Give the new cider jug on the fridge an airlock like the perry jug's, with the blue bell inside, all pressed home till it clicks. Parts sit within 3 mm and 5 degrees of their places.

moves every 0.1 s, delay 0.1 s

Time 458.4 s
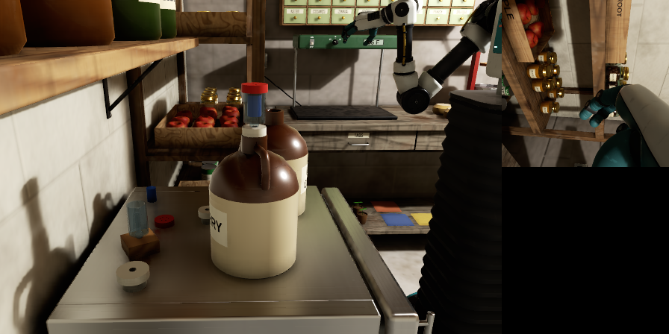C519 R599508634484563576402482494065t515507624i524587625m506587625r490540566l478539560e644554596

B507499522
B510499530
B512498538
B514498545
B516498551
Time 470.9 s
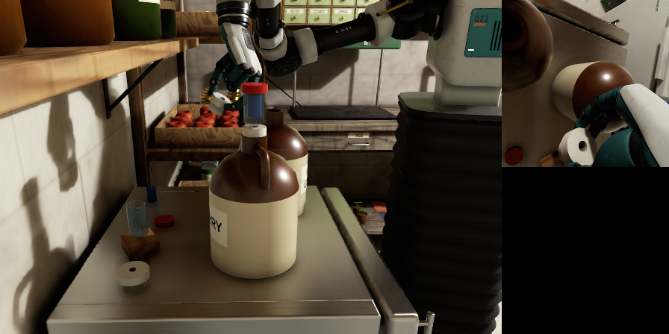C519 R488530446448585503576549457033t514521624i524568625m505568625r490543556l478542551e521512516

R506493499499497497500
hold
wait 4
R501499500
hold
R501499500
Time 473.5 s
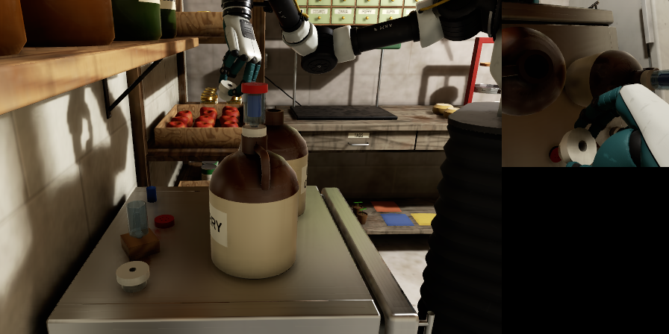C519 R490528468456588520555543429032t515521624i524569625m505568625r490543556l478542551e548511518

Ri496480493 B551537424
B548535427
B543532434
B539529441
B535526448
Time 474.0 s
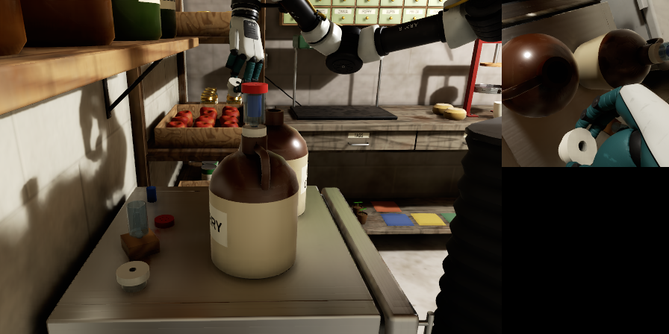C519 R493528480463588530535543417033t515521624i523569625m504568625r490543556l478542551e564511513

B528521457
B521517467
B514511478
B508506488
Rt502536487i498480494m502483493
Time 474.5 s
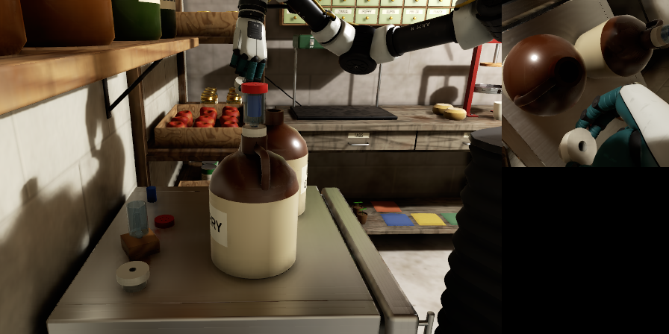C519 R497528487469588536520543412033t515521624i523569625m504568625r490543556l478542551e572510509

hold
hold
hold
hold
hold
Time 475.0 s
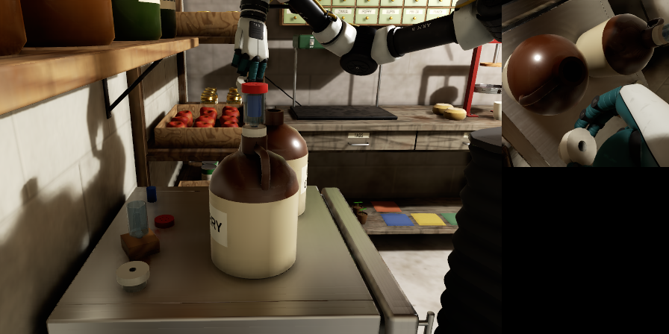C519 R498528488469588536520543412033t514521624i524568625m507569625r490543556l478542551e572511509

hold
hold
R504498497498499499500
R507497494496497497500
R511496490493494495500t505536487
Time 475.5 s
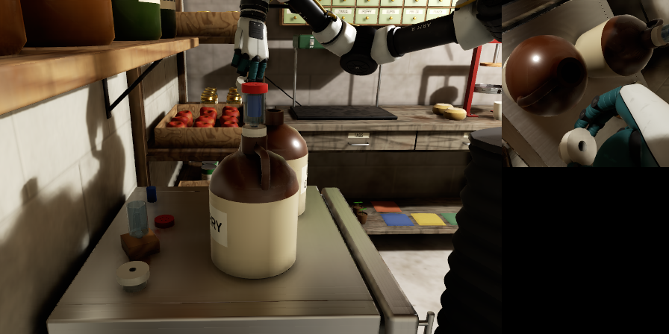C519 R498528487469588535521542412033t514521624i524568625m507569625r490543556l478542551e572510509

R514496487491492494500
R516496484489491492500
R518496483488491491500
R519497482488490491500
R519498483488490492500
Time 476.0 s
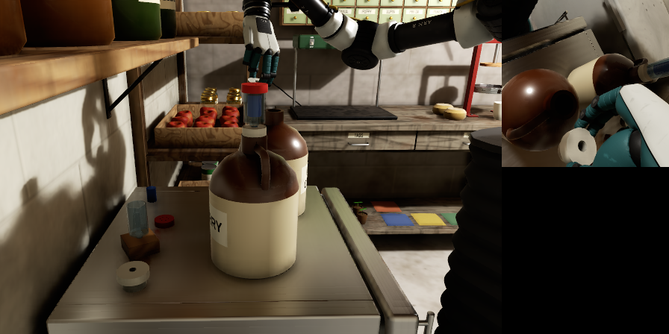C519 R505527480477596516537524410033t514521624i524569625m507569625r490543556l478542551e573507511

R518501486489491493500
R515502489491493494500
R511502492493495495500
R507502495495496496500
R504501497
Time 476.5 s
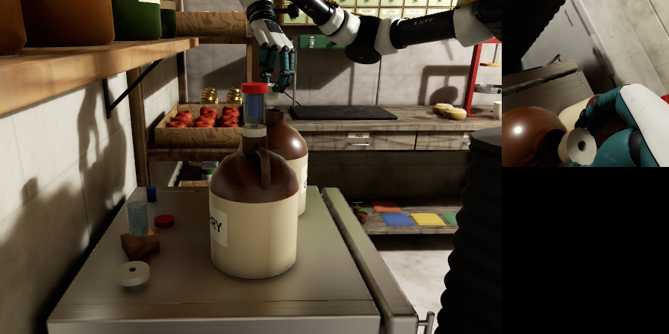C519 R514528473487599496551503414033t514521624i524569625m507569625r490543556l478542551e576504514

R502500498499499499500
hold
hold
R501500499501500497500
R500502499501500494500
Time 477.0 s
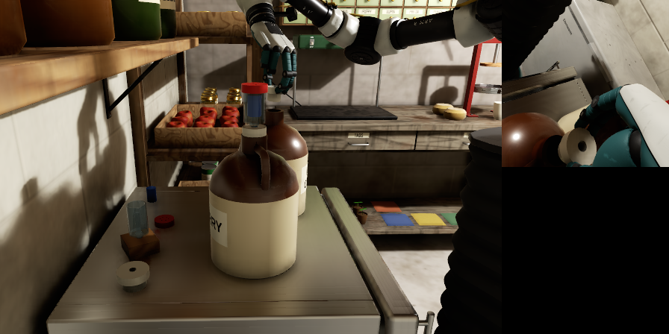C519 R514529472490599493553500415033t514521624i524569625m507569625r490543556l478542551e575505513

R499505498501500495500
R499507498
R501508499501500499500t505536487
R502506499
R502504499
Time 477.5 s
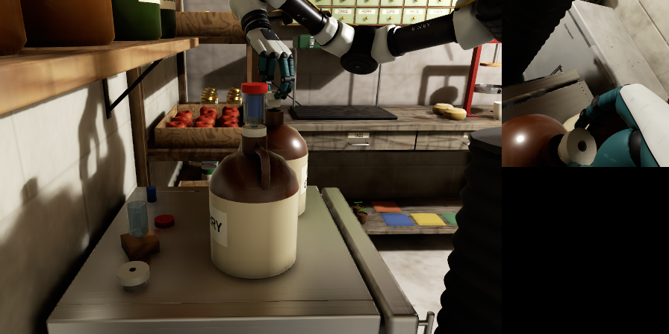C519 R514532472496600495553498415033t515521624i524569625m507569625r490543556l478542551e572511509

R501503499
R501503499
R501504499
R501505499
R501506500
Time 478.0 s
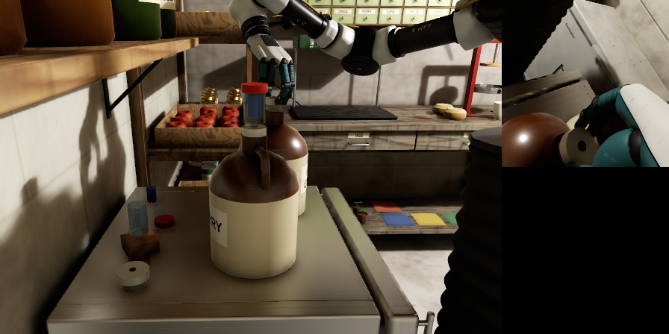C519 R514535472496600495553498415033t515521624i524569625m507569625r490543556l478542551e573511510

R501506499
R501506499
R502507499
R502507499
R501510499
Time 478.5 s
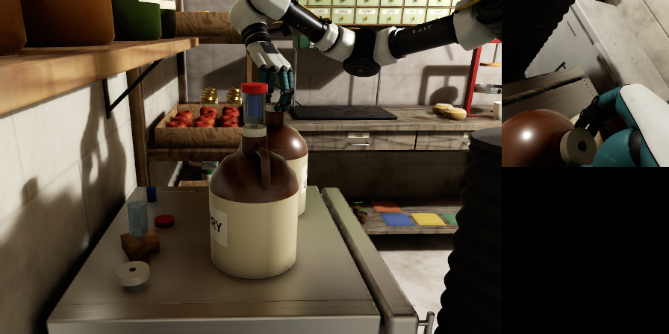C519 R514539472496600495553498415033t515521624i524569625m507568625r490543556l478542551e574512510

R501512499
R501513499t504537487i498482495m499484494
R501513499
R500513500
hold
